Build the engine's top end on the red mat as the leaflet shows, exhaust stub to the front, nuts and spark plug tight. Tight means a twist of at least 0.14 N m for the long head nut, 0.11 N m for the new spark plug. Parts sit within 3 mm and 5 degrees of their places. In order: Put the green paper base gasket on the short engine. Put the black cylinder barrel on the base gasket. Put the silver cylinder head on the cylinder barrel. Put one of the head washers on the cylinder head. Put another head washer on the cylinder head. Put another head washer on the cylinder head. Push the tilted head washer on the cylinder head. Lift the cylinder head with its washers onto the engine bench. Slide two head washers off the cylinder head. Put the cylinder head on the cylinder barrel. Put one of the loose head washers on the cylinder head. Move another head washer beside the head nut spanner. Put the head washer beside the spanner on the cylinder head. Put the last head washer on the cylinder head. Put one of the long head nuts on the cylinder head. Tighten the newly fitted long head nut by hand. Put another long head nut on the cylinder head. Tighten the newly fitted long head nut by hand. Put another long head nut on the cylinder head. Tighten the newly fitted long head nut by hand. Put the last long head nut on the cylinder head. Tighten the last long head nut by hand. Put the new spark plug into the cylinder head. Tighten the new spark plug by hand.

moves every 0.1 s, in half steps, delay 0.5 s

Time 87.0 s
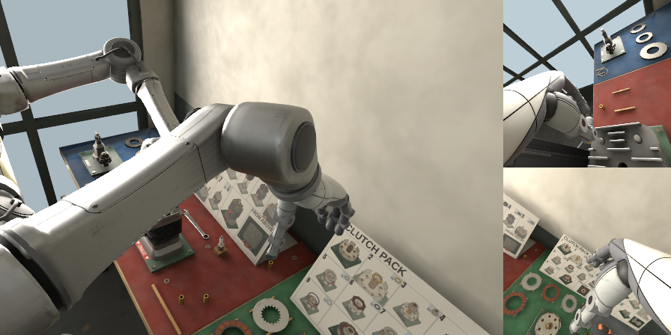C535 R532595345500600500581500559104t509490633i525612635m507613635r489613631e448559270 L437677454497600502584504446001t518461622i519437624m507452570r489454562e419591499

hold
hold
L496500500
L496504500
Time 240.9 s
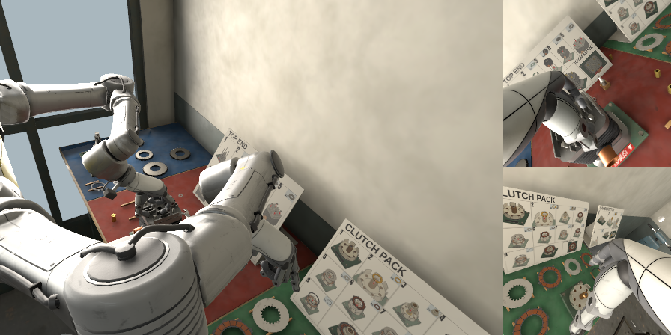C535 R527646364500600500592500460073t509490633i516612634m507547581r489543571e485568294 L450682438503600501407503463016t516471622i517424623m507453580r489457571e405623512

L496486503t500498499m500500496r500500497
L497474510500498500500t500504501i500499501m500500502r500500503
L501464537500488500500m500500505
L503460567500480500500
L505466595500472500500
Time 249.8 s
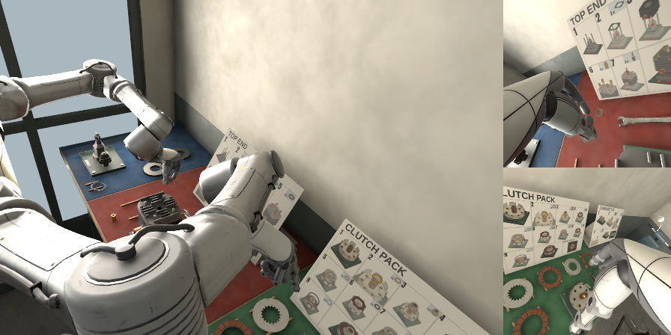C535 R528646364500600500592500460073t509490633i516612634m507547581r489543571e485569293 L454683483502600503460503408000t518457621i519440622m507452570r489454563e388617525

hold
Lt500498500i500503499
R493498505500506500500t501505501i500498501 L492496507t500497499i501504498m500500498r500500498
R488502519500520500500t502509501i500494501 L480490521m500500497r500500497e482464509
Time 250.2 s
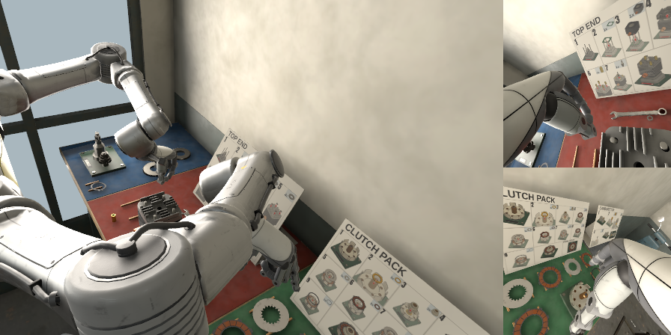C535 R527646364500600500592500460073t509490633i516612634m507547581r489543571e485569293 L453674468501600503460503408000t519457622i519440624m507453578r490456569e403600516

R481508537500540500500t502511501i500491501 L464482542m500500496e456450524
R470512561498562499500t502510500i500490500 L446472569t500497499m500500497r499500497
R461516579498578499500t502510499i500490500 L433466589m500500497
R456516588498584499500t502510495i500490497e554500657 L427464597r500499498
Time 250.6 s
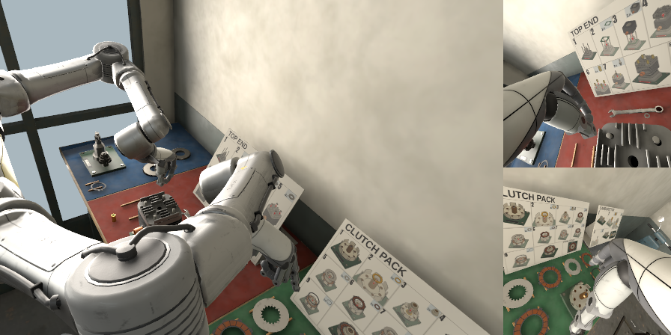C535 R527646364500600500591500459072t509491633i517611635m507547581r489543571e485568294 L453674469501600503460503408000t519455623i519442624m507453579r490456571e402599516

R458518584498586499500t503510492i500490494e541512646 L424464594497500501500
R460520581498586499500t503510490i500490491e533524632 L426462590
R459520578499586502500t502510493i500491491e525536617 L427462588r500500499e350482528
R459520578501586503500t502510496i500491494e520540601 L429462589
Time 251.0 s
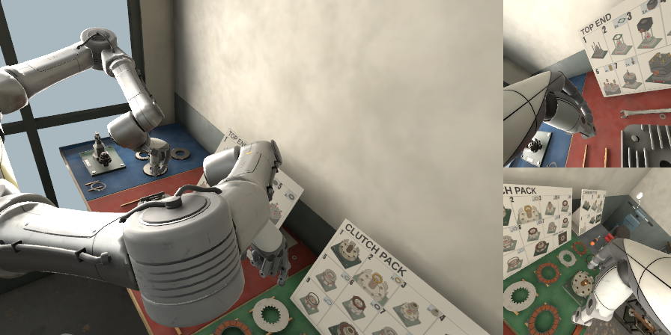C535 R523649375500600500567500426052t511505634i517598636m507547581r489543571e495566316 L443669481501600503460503408000t519455622i520443624m507453575r489456567e387590524

R461520579502586501500i500491497 L428464591
R462520582500586500500i501490499 L427462593
R463520580502584501500t501502500i501495500 L427464593497500501500t500498499i500502499
R461520579502584501500t500503500i500496500 L428464591
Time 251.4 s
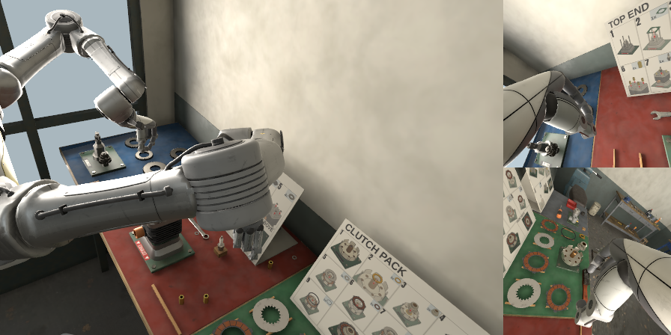C535 R514653393500600499512498401031t514518624i517584626m507547581r489543571e502569342 L429662501501600501460502409000t519455622i520443624m507453574r489455566e357583532

R462520577502586501500t501505500i500498500 L432464587
R464520578502586501500e502534530 L439466579
R464520578504586502500t500501499i500498499m500500499 L448470565
R464518578504586500500t500501500i500500501 L461478549
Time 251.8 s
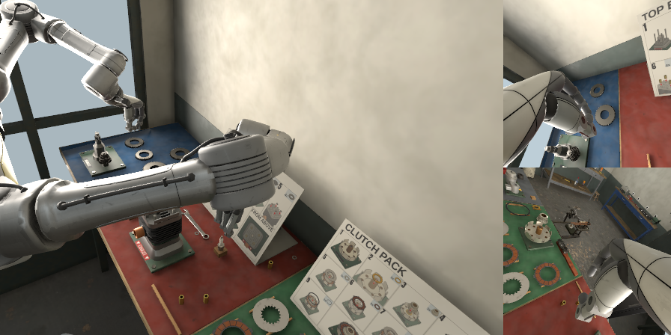C535 R507656408500600498460498409020t515525622i517574623m507547581r489543571e504576355 L416655518501600501460501409000t519455622i520443624m507453574r489455565e333580531

R464520578504588500500t500502500i500499500 L473484531
R465520576504588500500t500505500i500496499m500500498r500501498 L486492513
R465522576504588502500t500501500i500499500m500500501r500500501
R465532576504586500500i500501500r500500501
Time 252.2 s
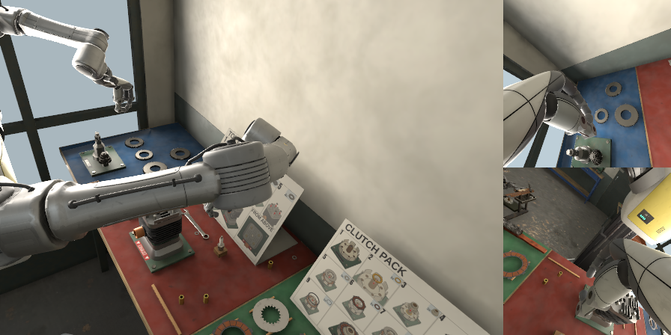C535 R498661427499600497411498455014t516529622i518571623m507547580r489543571e505585365 L401648538500600500460500409000t519455622i519443624m507453574r489455565e305579522

R463548571506584501500e504516497
R464576560506576501500e504530500
R468600549505566498500
R471612539505558498500
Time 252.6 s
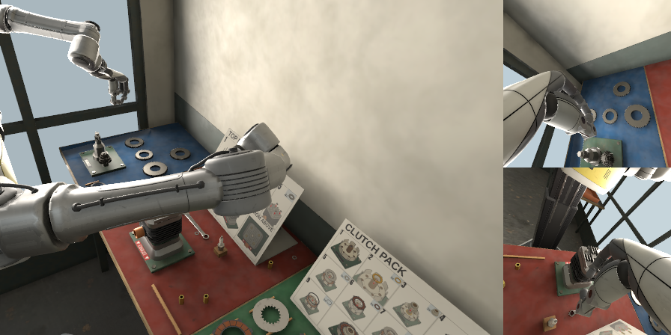C535 R491666444498600498401498515010t517532622i518569623m507547579r489544570e506589365 L397646542500600500460500409000t519455622i519443624m507453574r489455565e300578520

R474610532505548498500
R480604521505536498500
R486594513504522497500
R493578505
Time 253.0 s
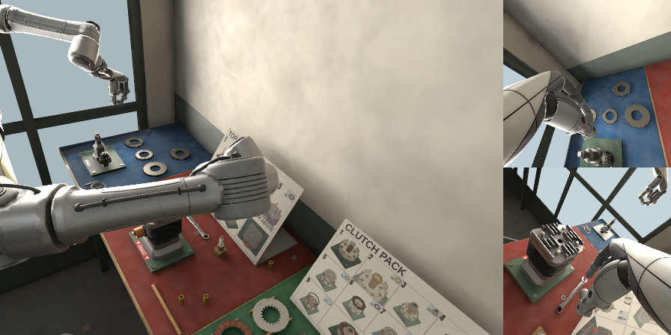C535 R483681457497600500423498564012t516531622i518571623m507547580r489543572e506595367 L397647542500600500460500408000t519455622i519443624m507453574r489455565e300578520

R496564500503504499500
R499546497
R499530497
Lt501499499
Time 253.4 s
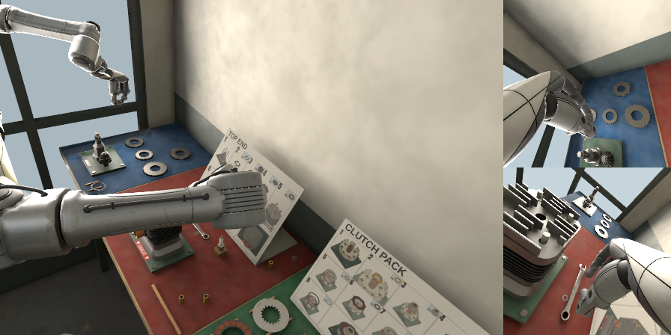C535 R479703463498600501442498582012t516531622i518571623m507547580r489543572e506606372 L397647542500600500460500408000t519455622i519443624m507453574r489455565e300578520

R499502497
hold
hold
hold
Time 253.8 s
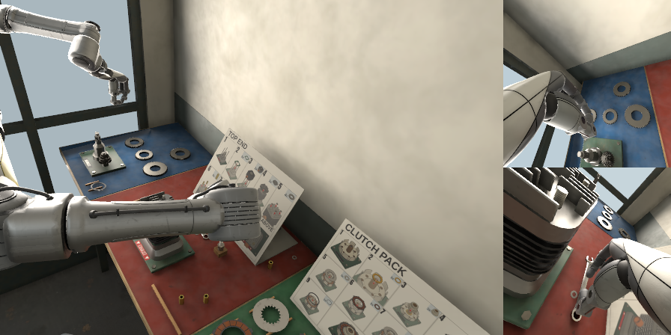C535 R478713464498600502444497583012t516531622i518571623m507547580r489543572e505615373 L397646542500600500460500408000t519455622i519443624m507453574r489455565e300578520

hold
R503498495 L500496496
R504498493 L501496494
hold
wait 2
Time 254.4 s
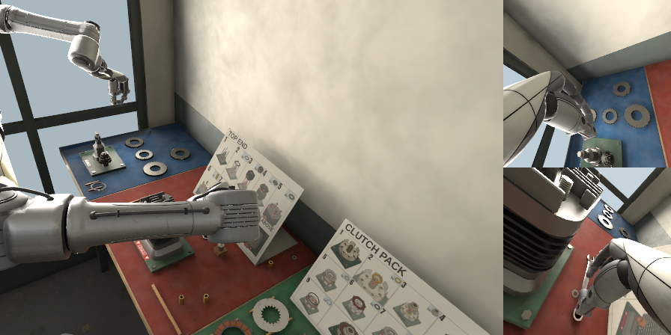C535 R478714464498600502444497583012t516531622i518571623m507547580r489543572e505616373 L397647542500600500460500408000t519456622i519443624m507453574r489455565e300578520

R501508498
R500520500
R500534500
R500542500
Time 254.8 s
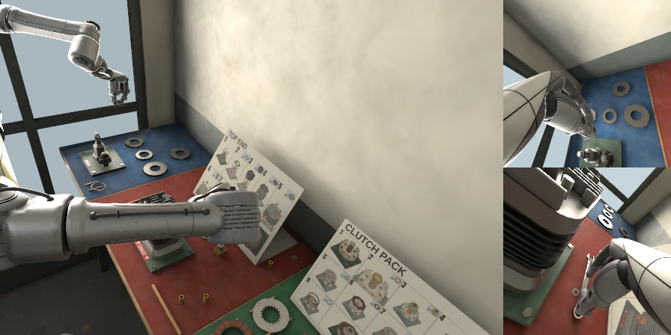C535 R479714463498600502444497583012t516531622i518571623m507547580r489543572e505616372 L398646542500600500460500408000t519456622i519443624m507453574r489455565e301578520

R500538500
R500528500 Lt501498499
R501516498
R503508499
R503504499
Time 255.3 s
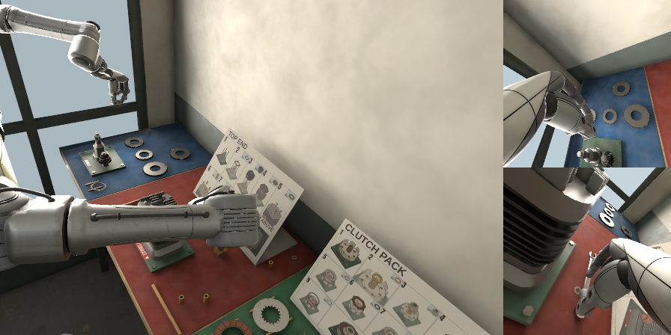C535 R479719464498600502444497583012t516531622i518571623m507547580r489543572e504622373 L397646542500600500460500408000t519456622i519443624m507453574r489455565e301578520

hold
R501500498
hold
hold
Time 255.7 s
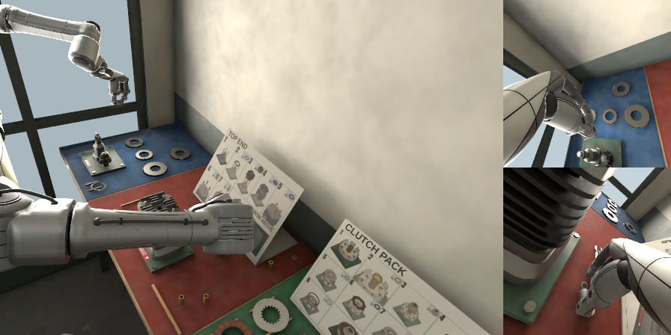C535 R479724464498600502444497583012t516531622i518571623m507547580r489543572e504625374 L398646542500600500460500408000t519456622i519443624m507453574r489455565e301578520

hold
R499500497
hold
hold
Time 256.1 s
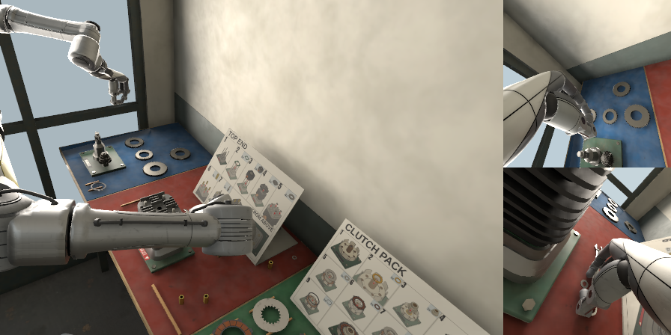C535 R480725464498600502444497583012t516531622i518571623m507547580r489543572e503626374 L398646542500600500460500408000t519456622i519443624m507453574r489455565e301578520

R499502497
hold
Rt500499501
Ri500500501
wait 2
Rt500501500i500499500
Rt501505500i501495500
hold
Ri500495500
Rt501504500i500496500
R500502496t501504500i500496500
Rt501504500i501496500
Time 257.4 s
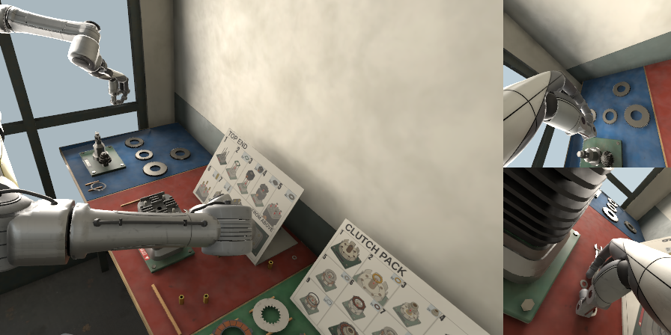C535 R480725465498600502444497583012t516531622i518571624m507547580r489543572e503626374 L397646542500600500460500408000t519456622i519443624m507453574r489455565e301578520

Rt500504501i500496501
Rt500504501i500496501
Rt500501500i499500500 Lt501497500
Rt500504498i500497498m500500498r500500498
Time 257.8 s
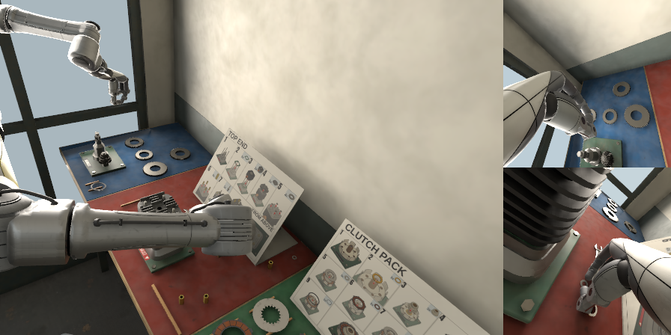C535 R480725465498600502444497583002t517537622i519564623m507547580r489543572e503627374 L397646542500600500460500408000t519456622i519443624m507453574r489455565e301578520

Ri501496497m500500496r500500497
Rt500505498i501495498r500500497
R500500496m500500497r500500497
R500496496m500500497r500500497
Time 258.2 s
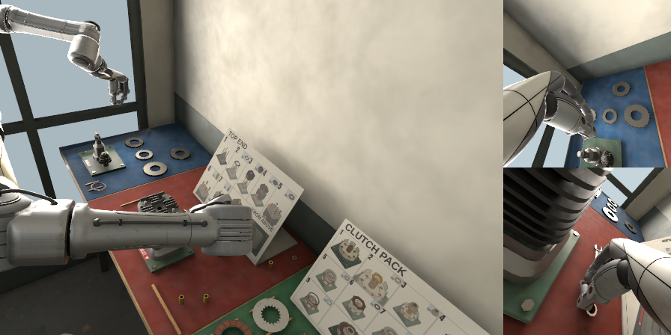C535 R480725465498600502444497583000t518539623i519562624m507547580r489543572e503626374 L397646542500600500460500408000t519456622i519443624m507453574r489455565e301578520

R499490497
R499484497t500505499m500500497r500500497
R499478497t500503499i500497499m500500497r500501498 Lt501498499
R499476497m500500498
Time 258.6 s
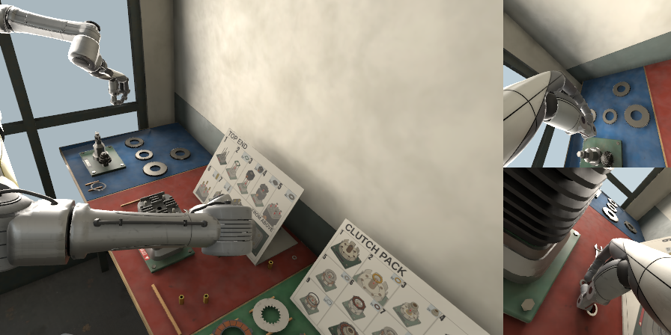C535 R480725464498600502444497583000t518539622i519563623m507547576r489543568e503627374 L398646542500600500460500408000t519455622i519442624m507453574r489455565e301578520

R501478498t500503499
R499482497t500503499m500500501
R499488497
hold
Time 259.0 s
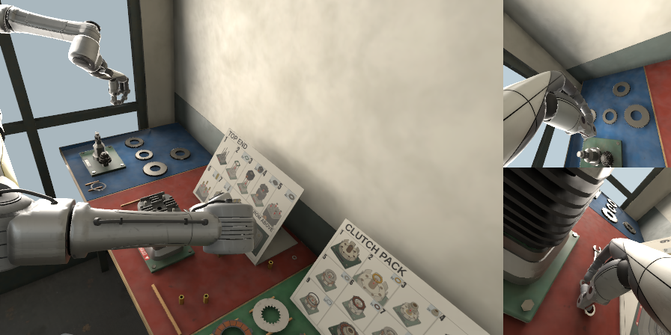C535 R480723464498600502444497583000t518539623i519563624m507547573r489544565e504624373 L398646542500600500460500408000t519455622i519442624m507453574r489455565e301578520

hold
hold
Lt501499499
hold
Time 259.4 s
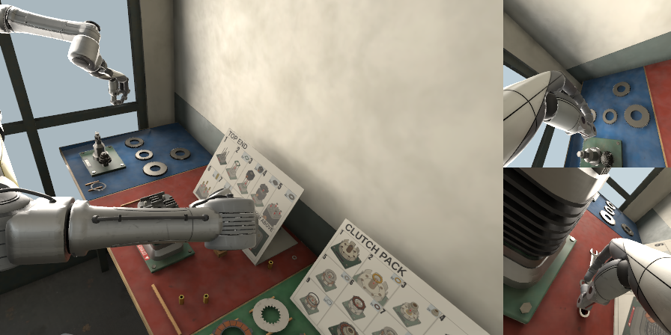C535 R480720464498600502444497583000t518539622i519563624m507547572r489544564e504622373 L398646542500600500460500408000t519455622i519442624m507453574r489455565e301578520

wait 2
R497484496
R497466494
R495444493
R492430489
R492422489
R492422489t500503499i501496498r500500501
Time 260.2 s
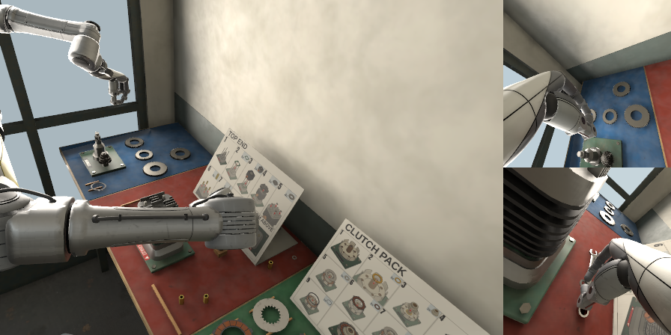C535 R480719464498600502444497583000t518539622i519563624m507547573r489544564e504621373 L398646542500600500460500408000t519456622i519443624m507453574r489455565e301578520

R492424489t500504499i501495498
R492424489t500505499m500500499r500501500
R492422489t500505498i501494497r500501498
R490424486t500506498m500501498
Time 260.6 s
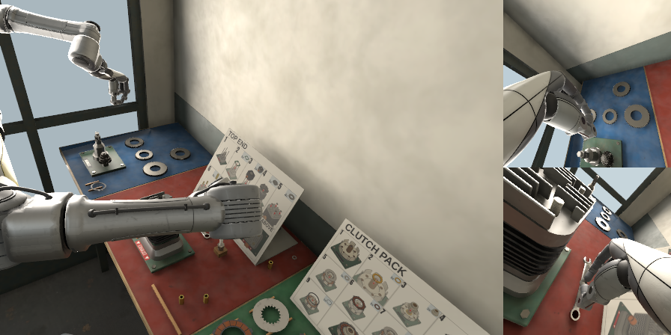C535 R479707463499600503444497583000t518539622i519563624m507547573r489544564e506612372 L398646542500600500460500408000t519456622i519443624m507453574r489455565e300578520

R481430476t500506497i501493497m500501498r500501498
R472440467t500507498m500501498r500501498
R462460456t500507498m500500498
R457480448t500507498
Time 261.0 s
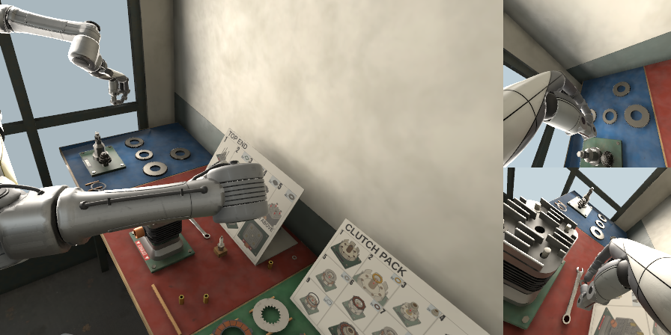C535 R477690461499600503444497583000t518539623i519562624m507547572r489545564e506595368 L398646542500600500460500408000t519456622i519443624m507453574r489455565e301578520

R458498451t500507497
R465510459t500507497 Lt501498499
R475514471t500507497
R485510481t500507498
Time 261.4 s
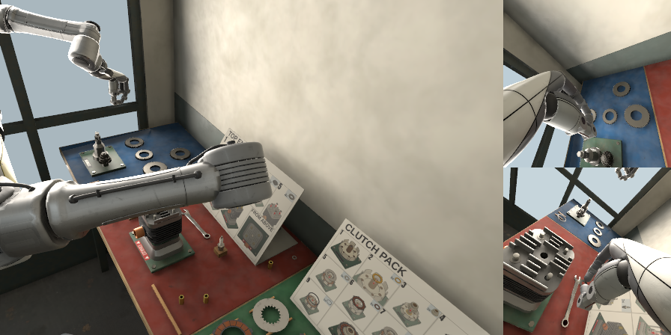C535 R473678457499600503444497583000t518539623i519562624m507548570r489546562e505585365 L397646542500600500460500408000t519456622i519443624m507453574r489455565e301578520

R494506490t500505498i501495498
Rt500504498i501496498m500500502r500499502
Rt500504498m500500503
Rt500504498m500499503r500499503
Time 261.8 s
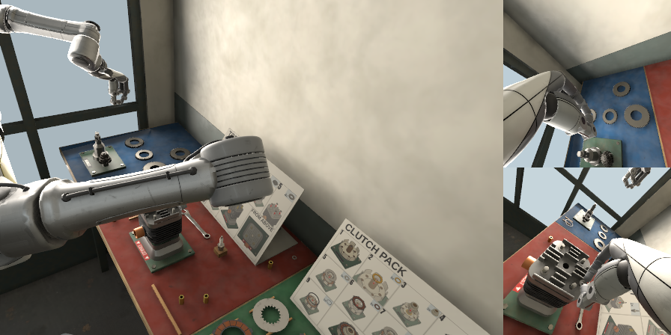C535 R465679447499600503444497583000t518539623i519562624m507548569r489546561e505580360 L397646542500600500460500408000t519456622i519443624m507453574r489455565e301578520

Rt500504499m500499502
R499500497
R501502498
R501506498
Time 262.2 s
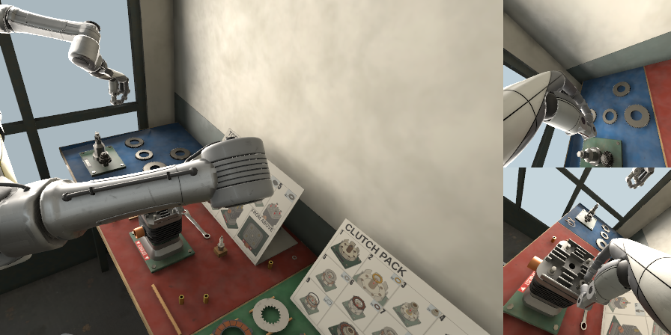C535 R464680446498600502444497583000t518539623i519562624m507548571r489546563e505580360 L398646542500600500460500408000t519456622i519443624m507453574r489455565e301578520

R501508498
R501508498
R499506497t500504498m499500501
R499502497t499504498
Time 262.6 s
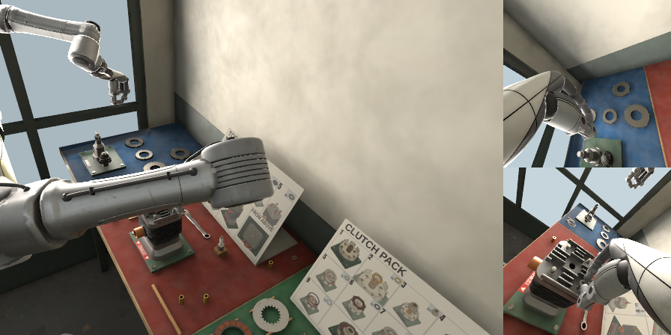C535 R464680446498600502444497583000t518539623i519562624m507547572r489545565e505580360 L398646542500600500460500408000t519456622i519443624m507453574r489455565e301578520

R499500497t499504498
Rt499504499
hold
Rt499503499i500497499
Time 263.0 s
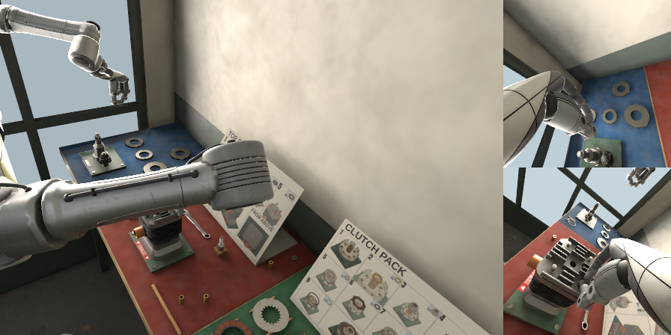C535 R464682447498600502444497583000t518539623i519562624m507547572r489545565e505582360 L398646542500600500460500408000t519456622i519443624m507453574r489455565e301578520

Rt500501500i500499500
Rt500499500i500501500
hold
Rt500498500i500501500
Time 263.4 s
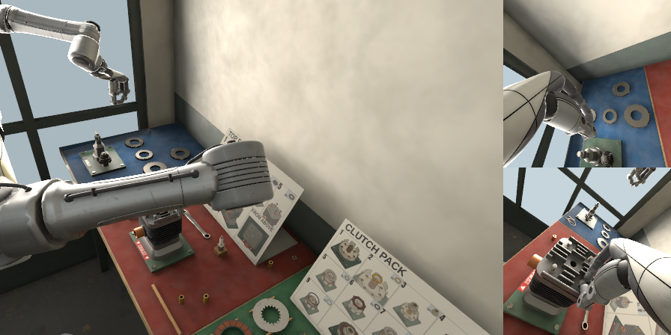C535 R464682447498600502444497583000t518539623i519562624m506547573r489545565e505582360 L397646542500600500460500408000t519456622i519443624m507453574r489455565e301578520

Rt500498500i500502500
Rt499496500i499504500
Rt499492500i499507500m500500502r500499502
Rt498490500r500499504 Lt501497500
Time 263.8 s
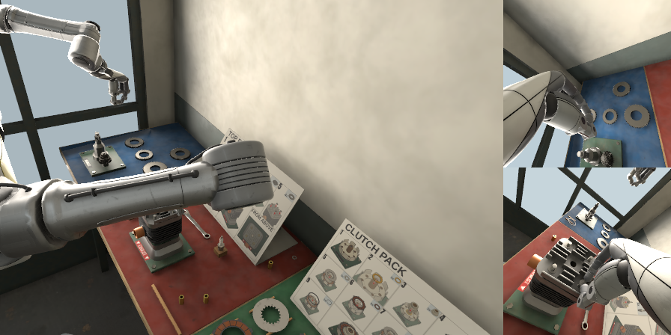C535 R464682447498600502444497583000t518539623i519563624m506547573r489545565e505582360 L398646542500600500460500408000t519456622i519443624m507453574r489455565e301578520

Rt498490500m500501504r500499505
Rt498490500i499503500m500500502r500499504
Rt498492501m500500502
R500498496500498500500m500500502
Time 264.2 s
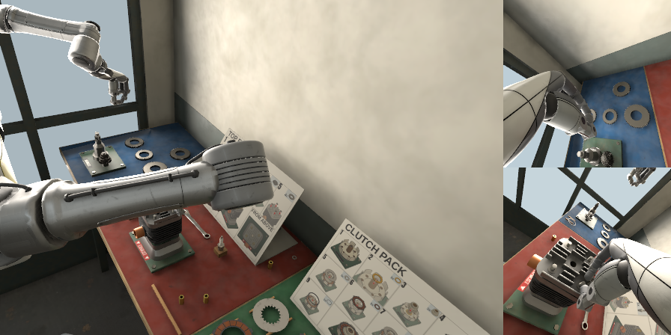C535 R464682447498600502444497583004t517536622i518567624m506547574r489545565e505582361 L397646542500600500460500408000t519456622i519443624m507453574r489455565e301578520

R502486496t500500501i501497499m500500503
R505472496500492500500t500505500i501494498m500500499r500501498
R520460492501464498500t501507499i501494498m500500497r500500497
R536458487501434498500t500506499r500500497 Lt501498499i501502498
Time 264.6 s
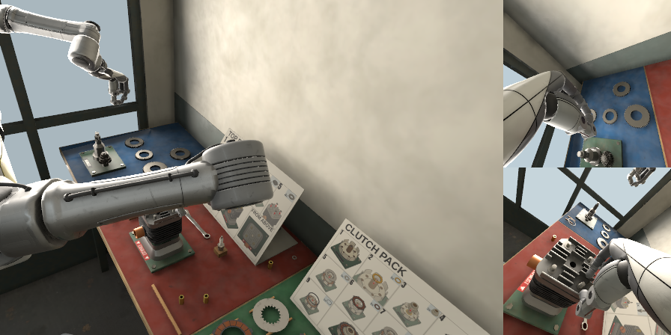C535 R464682447498600502444497583015t516528621i518571624m506547577r490543570e505582360 L397646542500600500460500408000t519455622i519442624m507453574r489455565e301578520

R549468483500416500500t500500501i499504502m500500502r500500503
R554480483497410501500i499505502
R553486485497408501500r500500503
R550488486498408499500t500499500m500500502 Lt500499499
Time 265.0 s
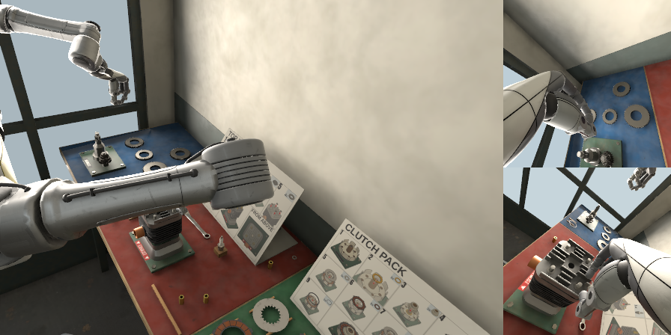C535 R465678447498600502439497579012t516529622i519568622m507547578r489544569e505581359 L398646542500600500460500408000t519455622i519442624m507453574r489455565e301578520

R551486484499406497500
R549486483497406496500
R551486484497406496500
R551486484496408498500
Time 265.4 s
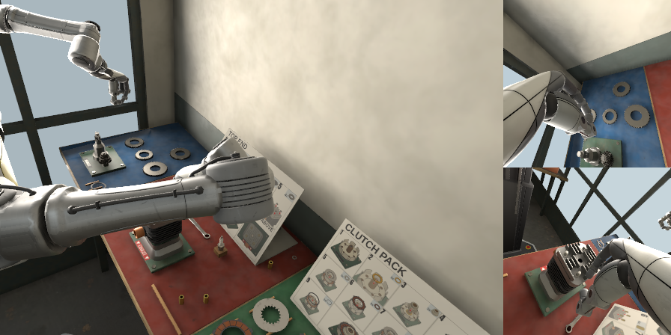C535 R477672443498600501403498524012t516531623i518571624m507547579r489544571e506589362 L398646542500600500460500408000t519455622i520442623m507453574r489455565e301578520

R552486482499408497500
R552486482499408497500
R552486482499408497500e477476544
R552488482497406496500e477468535 Lt500498500
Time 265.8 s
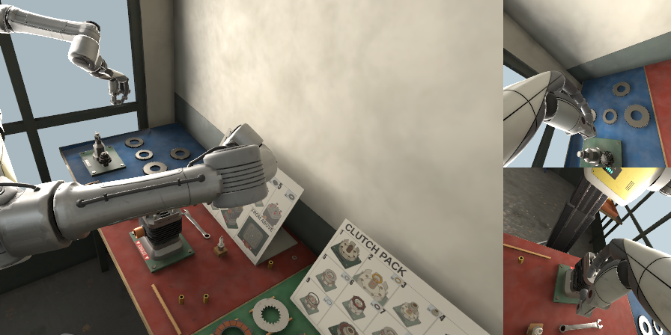C535 R486670441498600501406499467012t516530622i518571624m507547580r490544571e504590372 L397646542500600500460500408000t519455622i520442623m507453574r489455565e300578520

R556492484498406495500
R558500488499406497500
R564510490499406497500
R569516493499406497500
